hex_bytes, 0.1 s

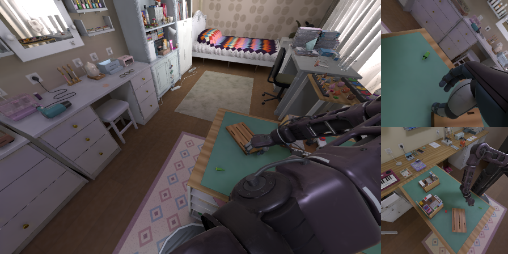R 288 501 318, 2 100 5, -98 1 22, 29, tips 13 18 104, 20 60 105, 5 60 105, -9 34 56, -18 33 50. Base. Head -38 46. Camera 602, 0 72 69, 100 0 0

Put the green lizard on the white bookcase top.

8218528097F5809721A27800800800800800800800800800800800800800800800800800800800800
